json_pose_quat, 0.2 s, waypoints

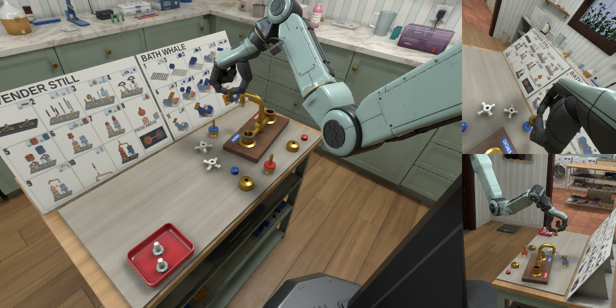R 297 -570 197, 4 -2 -100, 94 -35 5, 1, tips 22 40 128, 25 66 130, 8 54 76, -13 51 67. Base. Camera 466 115 561, -20 -73 -65, -97 23 4
{"arm": {"position": [0.297, -0.570, 0.197], "rotation": [0.019, 0.820, 0.571, 0.013], "gripper": 0.001, "thumb": [0.022, 0.040, 0.128], "index": [0.025, 0.066, 0.130], "middle": [0.008, 0.054, 0.076], "ring": [-0.013, 0.051, 0.067]}, "base": [0.000, 0.000, 0.000]}

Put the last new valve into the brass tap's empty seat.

{"arm": {"position": [0.239, -0.597, 0.204], "rotation": [0.016, 0.823, 0.568, 0.011], "gripper": 0.000, "thumb": [0.023, 0.046, 0.126], "index": [0.026, 0.059, 0.127], "ring": [-0.013, 0.051, 0.068]}}
